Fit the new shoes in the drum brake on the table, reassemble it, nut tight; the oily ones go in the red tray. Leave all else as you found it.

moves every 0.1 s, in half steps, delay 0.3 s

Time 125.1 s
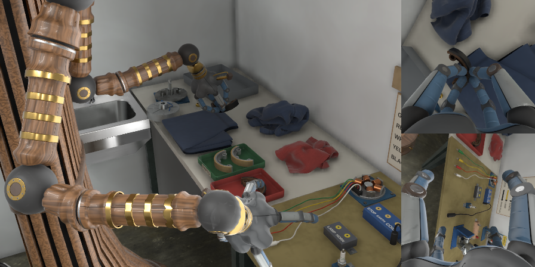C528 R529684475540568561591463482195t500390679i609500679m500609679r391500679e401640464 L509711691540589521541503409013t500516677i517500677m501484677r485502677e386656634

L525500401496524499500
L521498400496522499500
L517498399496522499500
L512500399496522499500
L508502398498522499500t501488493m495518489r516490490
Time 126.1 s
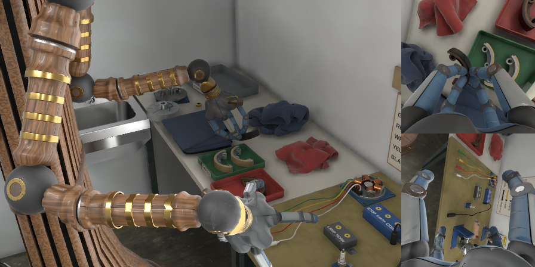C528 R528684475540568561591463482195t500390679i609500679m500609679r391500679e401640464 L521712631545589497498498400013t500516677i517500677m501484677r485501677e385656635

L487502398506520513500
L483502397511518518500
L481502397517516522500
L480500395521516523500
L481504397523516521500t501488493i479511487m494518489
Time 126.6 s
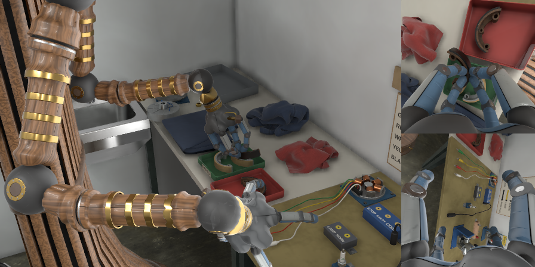C528 R528684475540568561591463482195t500390679i609500679m500609679r391500679e401641464 L518713605537593494482501402013t500516677i517500677m501484677r485501677e394658636

L480520408519514515500t501488493
L482538422515512510500t501488493
L487550454507508504500t501488493i479511486r515489490
L494550485t501488493
L498538499t501488493
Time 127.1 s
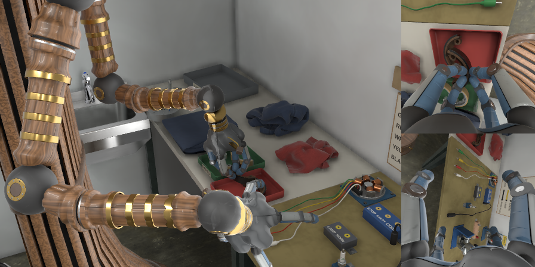C528 R529684475540568561591463482195t500390679i609500679m500609679r391500679e401641464 L513719576520597511466517408013t500517677i517501677m501484677r485501677e416658633

L499522502t501488493
L499510502t502488493
Lt502488493
Lt502488493
Lt502488493m494518489r516488491
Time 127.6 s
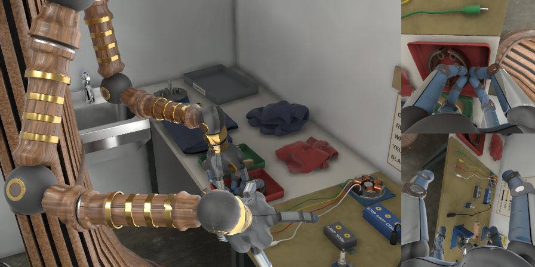C528 R528684475540568561591463482195t500390679i609500679m500609679r391500679e401640464 L512727574520597510465517408013t500516677i517500677m501484677r484501677e417658633

L499498502t502488493
Lt502488493
Lt502488493
Lt502488493m493518489
L498500501t501490494i482508488m496516491r514491492
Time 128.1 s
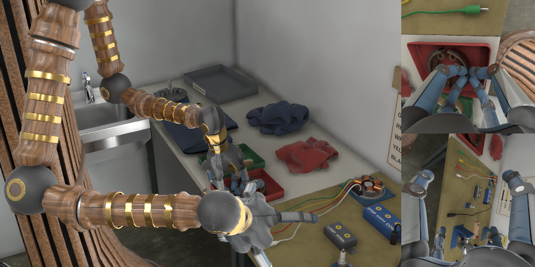C528 R529684475540568561591463482195t500390679i609500679m500609679r391500679e401641464 L512727574520598510465517408013t500517677i517501677m501484677r484501677e417658633

Lt501496498i492504496m498507497r506496497
L496500501t500501500i501500500m500499500r499500500
hold
Lt500502500i502501500m499498500r498500500
L499502502t500502500i502501500m499498500r497499500
Lt500502500i503501500m499498500
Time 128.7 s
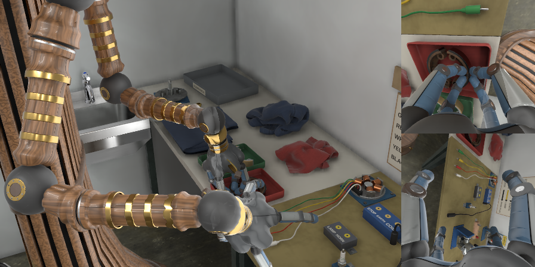C528 R528684475540568561591463482195t500390679i609500679m500609679r391500679e401640464 L512727574520597510465517408016t500518677i518499678m502482678r484501677e417658633

Lt500502500i503502500m499497500r497499500
Lr499500500
Lm499498500
L498496501i502501501m499500500
Li502501501
Lm500501500
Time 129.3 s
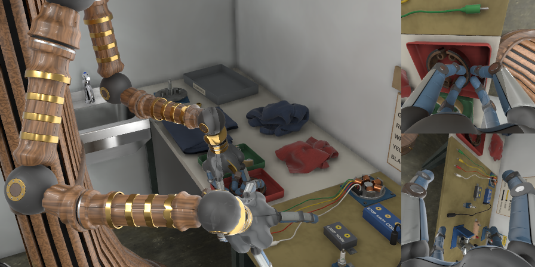C528 R529684475540568561591463482195t500390679i609500679m500609679r391500679e401641464 L512728574520597510465517408022t500521677i520501677m501479677r480501677e417658633

Li499500500
L499496502
L499488502
L497478503
L498466521
L503458545i501499501m500498501r498500501
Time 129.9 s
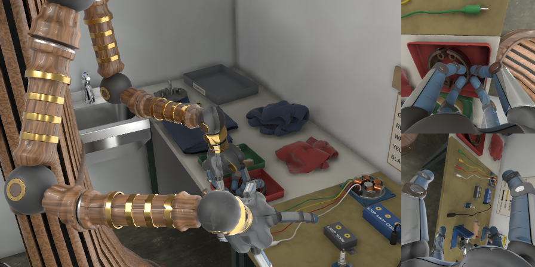C528 R529684475540568561591463482195t500390679i609500679m500609679r391500679e401641464 L512726574520597510465517408021t500521677i521501677m501480677r480501677e417658633

L504468572499498502500t500502501i502499501m499497501r497499501
L507482596i502499501r497499501
L508490608499498502500t500502501i502500501m499498501r497499501
L509490610499498502500
L508490608t500501501
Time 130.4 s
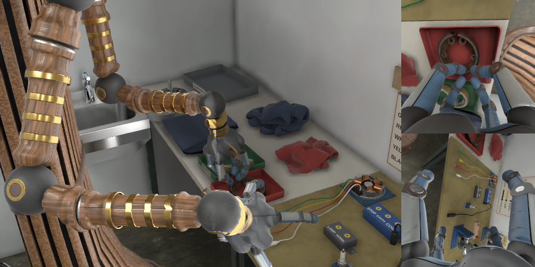C528 R528684475540568561591463482195t500390679i609500679m500609679r391500679e401641464 L514718591518598509465515408025t500522678i522500678m500478678r478500678e410658635

L506490607499498502500i501500500m500499500
L506490598
L507492588
L504496563501500502500
L501496539
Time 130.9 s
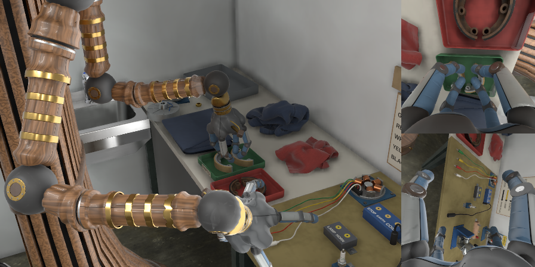C528 R529684475540568561591463482195t500390679i609500679m500609679r391500679e401641464 L516716617516598507466513407027t500524679i524500679m500476679r477500679e403658636

L500496521
hold
hold
hold
hold
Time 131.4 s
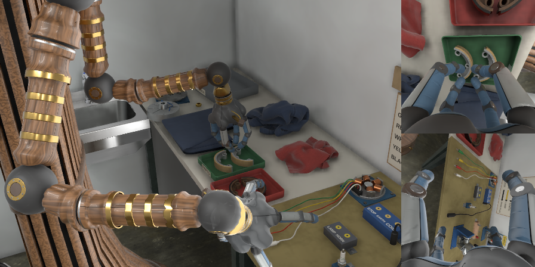C528 R529684475540568561591463482195t500390679i609500679m500609679r391500679e401640464 L516715627516599507466512407028t500524679i524500679m500476679r477500679e403658637

hold
L498500501
L498506501
L499514502
L497528503
L497540503
L497540503
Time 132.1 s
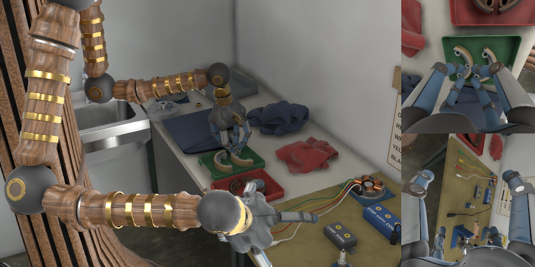C528 R528684475540568561591463482195t500390679i609500679m500609679r391500679e401640464 L517717627515599508466513407028t500524679i524500679m500476679r477500679e403658637

L497534503
L499524502
L498516501
L498508501
hold
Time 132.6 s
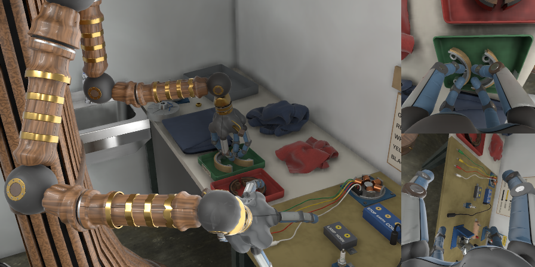C528 R529684475540568561591463482195t500390679i609500679m500609679r391500679e401640464 L516727628515599508466512407028t500524679i524500679m500476679r477500679e402658636

hold
Lt500497500i498500501m500502501r502500501
Lt500495499i493500500m500508500r508500500
Lt500494500i490500500m500510500r505500500
Lt500495500i494500500m500506500r506500500
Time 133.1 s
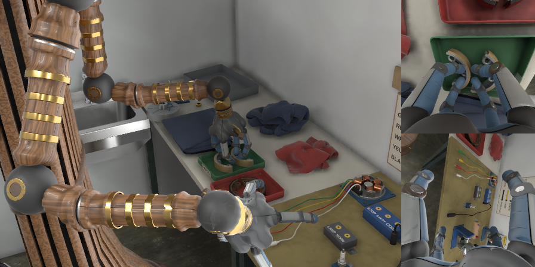C528 R528684475540568561591463482195t500390679i609500679m500609679r391500679e401640464 L517727628516598508466513407026t500522679i523500679m500477679r477500679e402658636

Lt500501500i495500500m500505500r501500499
Lt500494496i492500495m500509495r511500494
Lt500488492i483501489m500517489r520500488
Lt500483490i478500485m500522485r526499484
L496502501t500487493i484500490m499516490r520499489
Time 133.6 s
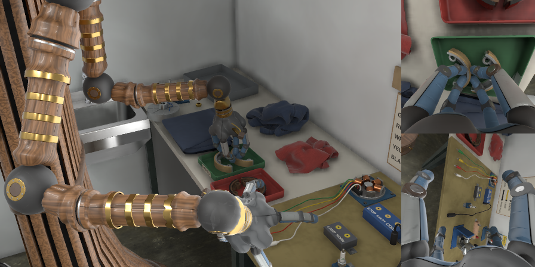C528 R528684475540568561591463482195t500390679i609500679m500609679r391500679e401640464 L517727628516598508466513407017t500520679i517500680m500483680r481501680e402658636

L496494501t500487492i482501489m499517489r520498488
L496486501t500486492i481501488m499518488r521498487
L498472501i480501488m499520488r522498487
L499462502
L499466502t500486492i479502487m498520487r523498486
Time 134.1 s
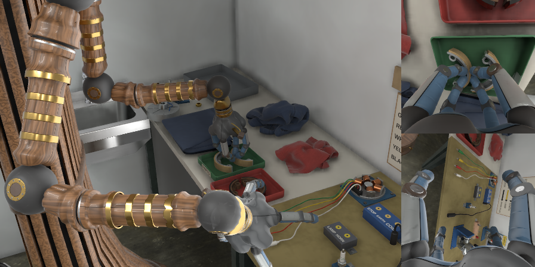C528 R529684475540568561591463482195t500390679i609500679m500609679r391500679e401641464 L516725628516598508466513407013t500517678i516500678m501485678r483501678e402658636

L498478501
L498488501
hold
hold
hold
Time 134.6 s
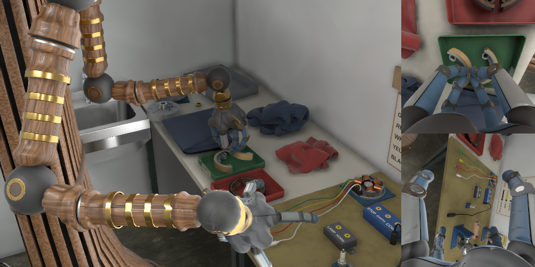C528 R528684475540568561591463482195t500390679i609500679m500609679r391500679e401640464 L516719628516599507466512407013t500517678i516500678m501485678r483501678e402658636

hold
L497498503499498498500
L495494510499496498500
L489488520499494498500
L483478540496490495500
L478470561495486489500i479503486m497520487
L478470583494480481500
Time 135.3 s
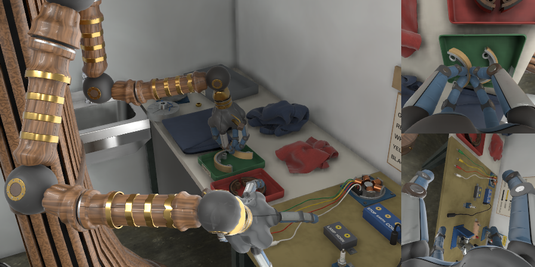C528 R529684475540568561591463482195t500390679i609500679m500609679r391500679e401640464 L516718630516598508468513406013t500517678i516500678m501485678r483501678e401658636

L481474599493476475500
L486482608494474473500
L490490611499474475500
L488494610503474480500
L484494609502472487500
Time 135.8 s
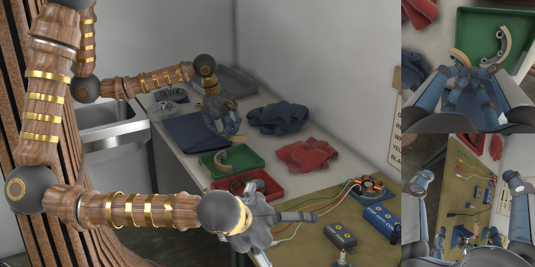C528 R528684475540568561591463482195t500390679i609500679m500609679r391500679e401640464 L512711650530595506486510401013t500517678i516500678m501485678r483501678e386656634

L477496609502472491500i479504486m496520487r522497486
L473496608503472495500
L468496605501470498500
L464496604502470499500
L457498602502470499500
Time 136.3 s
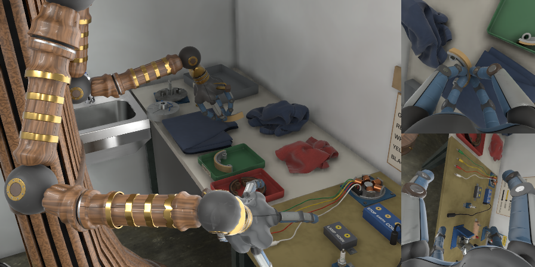C528 R529684475540568561591463482195t500390679i609500679m500609679r391500679e401640464 L508709680541590516513511402013t500517678i516500678m501485678r483501678e383656631

L452500599501470498500
L447502597501470498500
L442502596502470499500
L440502594502470499500
L437502591501470502500i479505486m495520487r523496486
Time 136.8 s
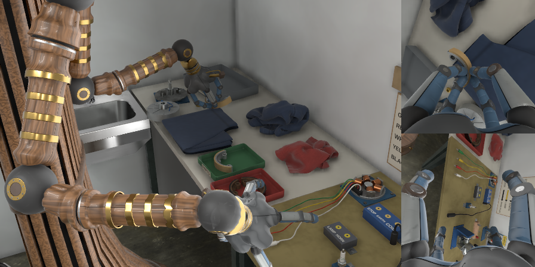C528 R529684475540568561591463482195t500390679i609500679m500609679r391500679e401640464 L497709708536589527541511409013t500517678i516500678m501485678r483501678e386656631

L434502588498470507500
L431502586495470512500
L429502587490470517500
L428504583487470520500
L426504582485470521500
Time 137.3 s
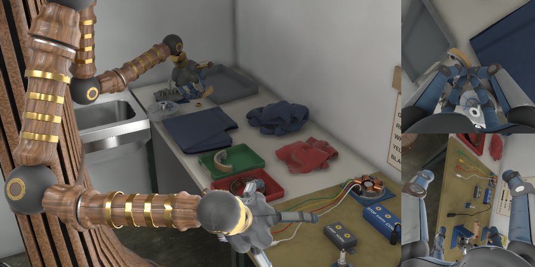C528 R528684475540568561591463482195t500390679i609500679m500609679r391500679e402640464 L479710734524591535564512424013t500517678i516500678m501485678r483501678e394658634

L427506577485470521500
L437510564489474518500
L449516548493480512500
L470520525498490507500i479506486
L488520508
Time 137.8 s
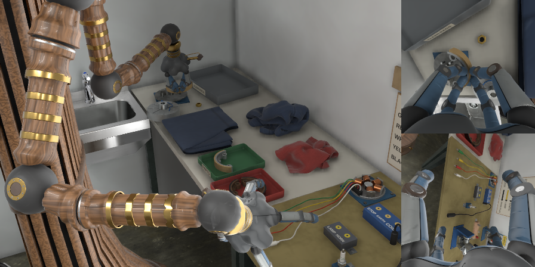C528 R529684476540568561591463482195t500390679i609500679m500609679r391500679e401640464 L457712757497597525582516445013t500517678i516500678m501485678r483501678e412658648

L498512501501500502500
hold
hold
hold
hold
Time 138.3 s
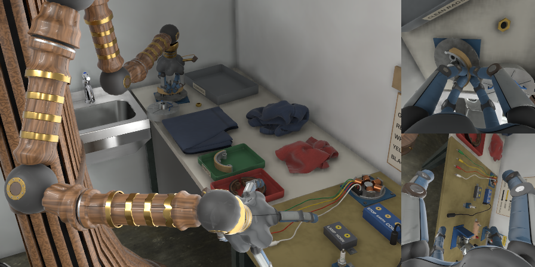C528 R528684475540568561591463482195t500390679i609500679m500609679r391500679e401640464 L453717760493597523584518448013t500517678i516500678m501485678r483501678e414658651

L498500501i479507486m494520487r523495486
L500504500499498498500
L502508499
L500508500500498500500
L500508500
L500510500
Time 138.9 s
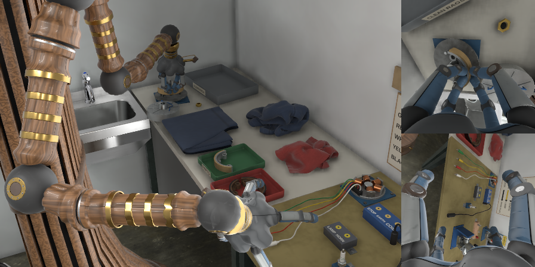C528 R528684476540568561591463482195t500390679i609500679m500609679r391500679e401640464 L454718760493597523584518449013t500517678i516500678m501485678r483501678e414658651

L498510501
L498510501
L498510501
L498510501
L498510501
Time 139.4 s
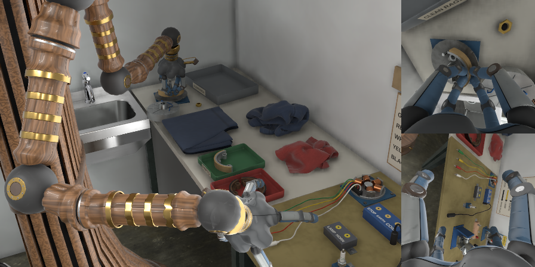C528 R528684476540568561591463482195t500390679i609500679m500609679r391500679e401640464 L454720760493597523584518450013t500517678i516500678m501485678r483501678e414658651

L498508501
L498506501i479508486m493520487
hold
hold
L498500501
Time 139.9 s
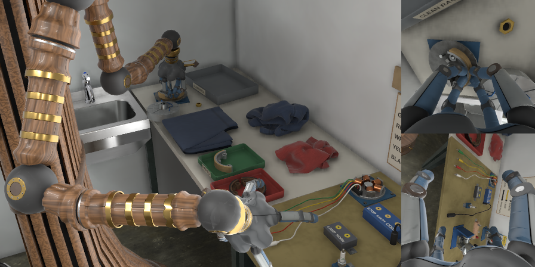C528 R528684475540568561591463482195t500390679i609500679m500609679r391500679e401640464 L454723760493597523585518450013t500517678i516500678m501485678r483501678e414658651

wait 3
Lt500491496i487504493m496512493r514496492
Lt500499499i498501499m499502499r503499499
Lt500501500i501500500m500499500r499500500
L498502501t500502500i502500500m500498500r498500500
Lt500502500i502501500m499498500r498500500
Lt500503500i503501500m499497500r497500500
Lt500507500i509501500m498491500r492500500
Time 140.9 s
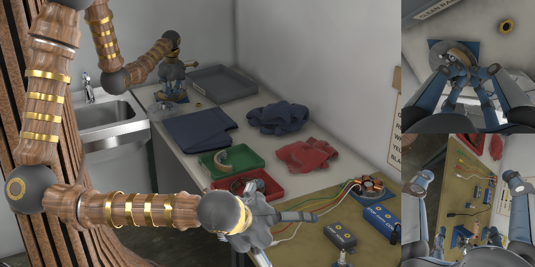C528 R528684475540568561591463482195t500390679i609500679m500609679r391500679e401640464 L454723760493597523584518450016t500519678i517499678m502483678r481501679e414658651

Li510501501m498489501
Lt500504501i509501501m499492501r495499500
Li503500501m500497501
hold
L500498500i499500500
hold
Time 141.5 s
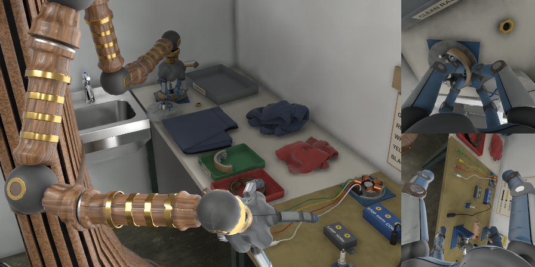C528 R528684476540568561591463482195t500390679i609500679m500609679r391500679e401640464 L454723760493597523584518450033t500526678i527500679m500473679r474500679e414658651

L498498501
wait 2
L498494501
L498484501
L505474494499500498500
L518464484499500496500
L537464469502500493500t500499500
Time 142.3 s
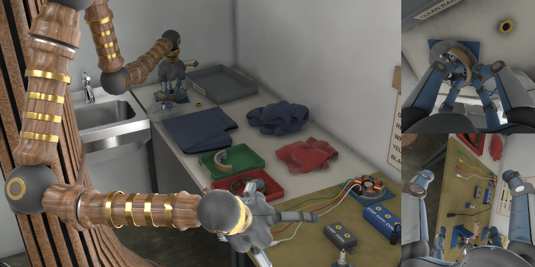C528 R528684476540568561591463482195t500390679i609500679m500609679r391500679e401640464 L454721760493597523584518450033t500527679i527500679m500474679r474500679e414658651

L556476448510502483500t500496498i494500498m500506498r505500498
L566490433514504475500t500499500i499500500m500501500r501500500
L570496426514506471500t500497499i496500499m500504499r503500499
L570496424512506469500t500493497i490500495m500510495r510500495
L565498421508506471500t500499500i499500500m499500500r500500501
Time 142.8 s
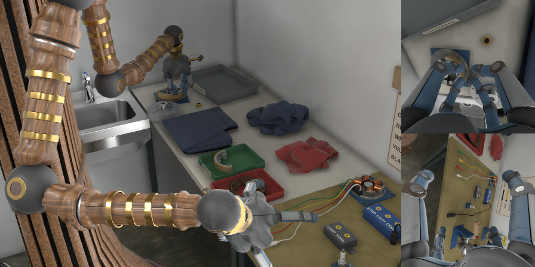C528 R529684476540568561591463482195t500390679i609500679m500609679r391500679e401640464 L466714750505596529585511449028t500524678i524500678m500476678r476500678e406659643

L562498420504506472500t500497498i494500497m500506497r506500497
L557500417500504477500t500504502i505500503m500495503r494500503
L557500415496504485500r496500502
L552498412493506490500t500503502i505500503m500495503
L547498411490506493500
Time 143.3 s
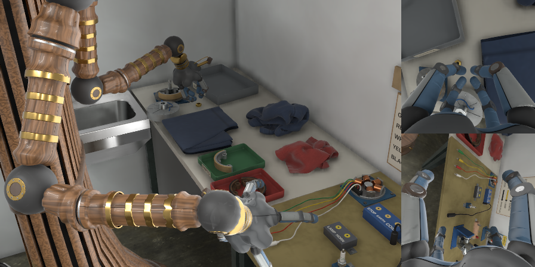C528 R528684475540568561591463482195t500390679i609500679m500609679r391500679e402640464 L485713728529589534584494446020t500521677i519500676m500481676r481500676e391657631

L540498409488504493500
L535498406488504493500
L529500406488504495500
L525502407489504497500e480496502
L522502404489506497500
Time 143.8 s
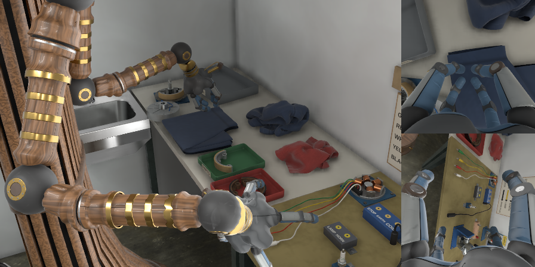C528 R529684475540568561591463482195t500390679i609500679m500609679r391500679e401640464 L499712699537590524581482443027t500524679i523500679m500477679r476500679e386656628

L517502401487506498500
L511502401487504498500
L508502400487504498500
L502502399488504501500
L498502399487504506500
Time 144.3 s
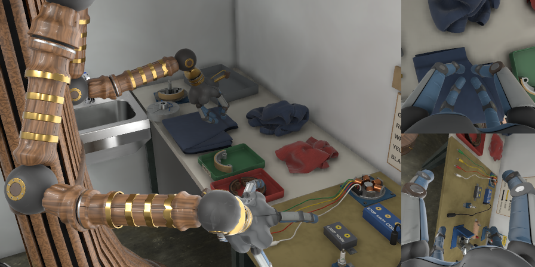C528 R529684475540568561591463482195t500390679i609500679m500609679r391500679e401640464 L505713671539591513578475443027t500524679i523500679m500477679r476500679e380654626

L494502400488504510500
L492504400490502515500
L488504401493502521500
L487504404497502524500
L484504417498500521500
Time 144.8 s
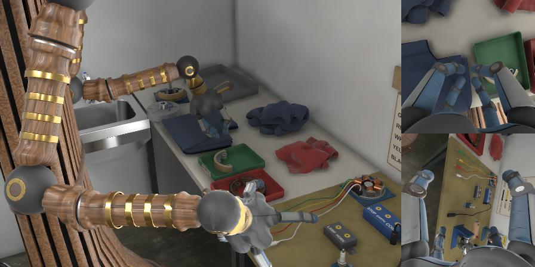C528 R528684475540568561591463482195t500390679i609500679m500609679r391500679e401641464 L504714642531595504579477443027t500524679i523500679m500477679r476500679e379654625

L485502435501500516500
L487502454
L492500471
L494500487
hold
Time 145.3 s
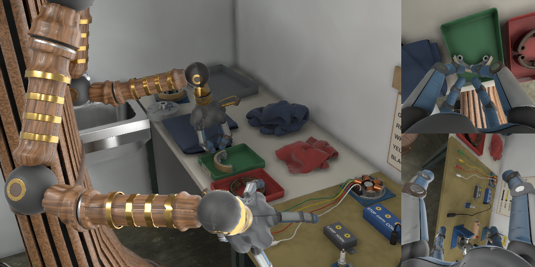C528 R529684475540568561591463482195t500390679i609500679m500609679r391500679e401641464 L500715624517598504581488443027t500524679i523500679m500477679r476500679e384655627

hold
hold
hold
hold
Lt500503500i503500500m500497500r498500500
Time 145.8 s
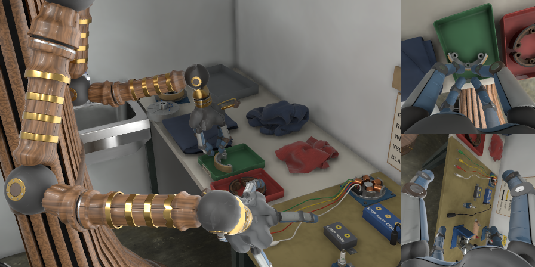C528 R529684475540568561591463482195t500390679i609500679m500609679r391500679e401641464 L500715622517598504581488443027t500524679i523500679m500477679r476500679e384655626

L496506501
L497514503498502501500
L497528503
L499538502499502498500
L497540503e496500507
L497536503
L498526501
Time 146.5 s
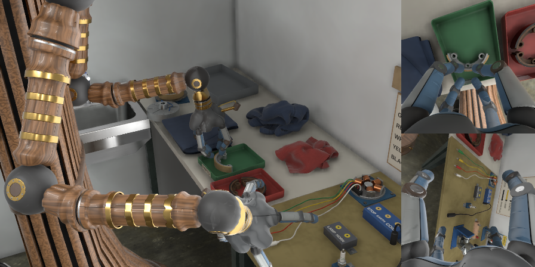C528 R528684475540568561591463482195t500390679i609500679m500609679r391500679e401641464 L500720623517599503581488442033t500527679i526500679m500474679r474500679e384655626

L498516501
hold
hold
Lt500498500i497500500m500503500r502500500
Lt500492500i492500500m500508500r507500500
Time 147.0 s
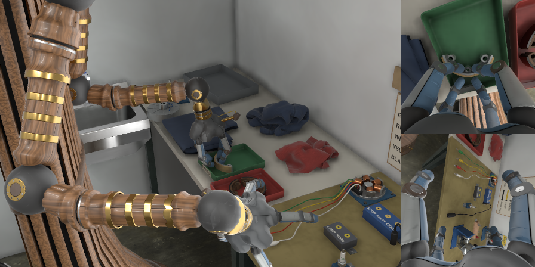C528 R528684475540568561591463482195t500390679i609500679m500609679r391500679e401641464 L500727623517598503580487442033t500527679i526500679m500474679r475500678e383655627

Lt500488500i488500500m500512500r511500500
Lt500495500i497500499m500503499r503500500
Lt500495497i491500495m500510495r509500495
Lm500509494
Lt500495497i493499497m500510496r509500496
L499492502m500509496
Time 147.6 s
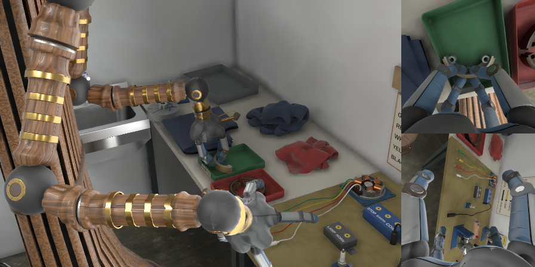C528 R528684475540568561591463482195t500390679i609500679m500609679r391500679e401641464 L500727623518598503580487442019t500519679i518500678m500480679r481500679e383655627

L499484502t500494498i494499498m500510496r509501496
L498472501t500494497i493498497m500511495r511501495
L498462501t500493496i491498496m500512494r512501494
L496466501t500492496i490498495m500513493r513501493
L499476502t500492495i489498494m500514492r514501492
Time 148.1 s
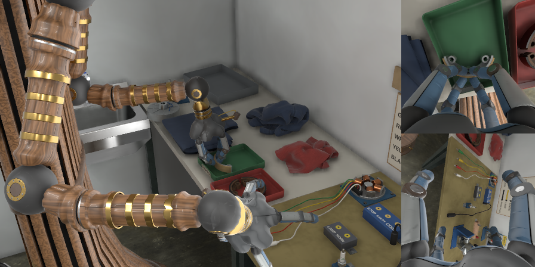C528 R529684475540568561591463482195t500390679i609500679m500609679r391500679e401641464 L500725623518598503580487442016t500518678i517501678m500482679r482500678e383655627

L499488502t500491495i489498494m500515491r515501492
Li488498493m500516491r516501491
Lt500490494i487497492m500517490r517501490
Lt500489494i486497492m500518490r518501490
Lt500488493i485497491m500519488r519501488
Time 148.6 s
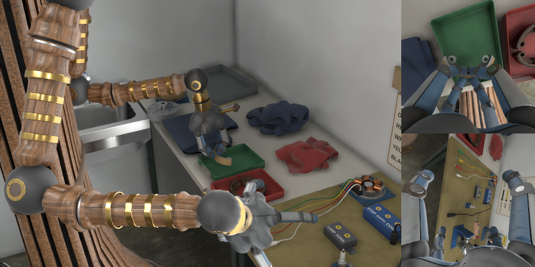C528 R528684475540568561591463482195t500390679i609500679m500609679r391500679e401641464 L500719623518598503580487442014t500517678i516501677m500483678r483500678e383655627

Li484497491m500520488r520501488
Lt500487492i483497490m501521487r522502486
L495494510500502500500
L492486523500506500500
L486476544498512494500
